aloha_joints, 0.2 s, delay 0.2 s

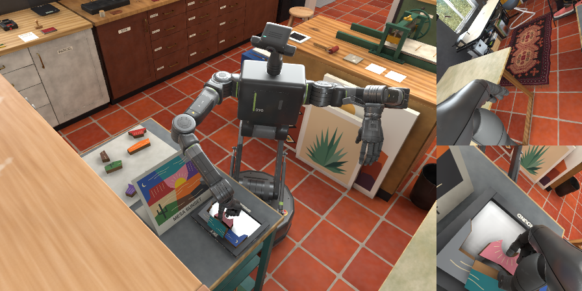R joints 91 24 -102 68 109 -79 -106, 526 -136 773, 27 -17 -95, -78 53 -32, 15, tips 16 27 123, 15 71 126, 6 43 74, -10 40 66, -22 39 59. L joints 111 96 -70 135 90 -87 39, 327 365 1042, 0 0 -100, -100 0 0, 96, tips 15 12 123, 21 -106 124, 4 -106 125, -13 -107 122, -28 -104 102. Torso joints 225. Base. Camera 1310 -62 1913, -73 -10 -68, -15 99 1
[1.932, 1.684, -1.217, 2.362, 1.577, -1.523, 0.683, 1.00, 0.015, 0.012, 0.123, 0.021, -0.106, 0.124, 0.004, -0.106, 0.125, -0.013, -0.107, 0.122, -0.028, -0.104, 0.102, 1.581, 0.421, -1.781, 1.186, 1.911, -1.379, -1.848, 0.15, 0.016, 0.027, 0.123, 0.015, 0.071, 0.126, 0.006, 0.043, 0.074, -0.010, 0.040, 0.066, -0.022, 0.039, 0.059, 0.225, 0.000, 0.000, 0.000]

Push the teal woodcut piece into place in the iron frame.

[1.931, 1.673, -1.216, 2.357, 1.574, -1.528, 0.689, 1.00, 0.015, 0.012, 0.123, 0.021, -0.106, 0.124, 0.004, -0.106, 0.125, -0.013, -0.107, 0.122, -0.028, -0.104, 0.102, 1.558, 0.408, -1.778, 1.095, 1.913, -1.396, -1.919, 0.53, 0.015, -0.008, 0.123, 0.015, 0.071, 0.126, 0.006, 0.043, 0.074, -0.010, 0.040, 0.066, -0.021, 0.040, 0.058, 0.224, 0.000, 0.000, 0.000]
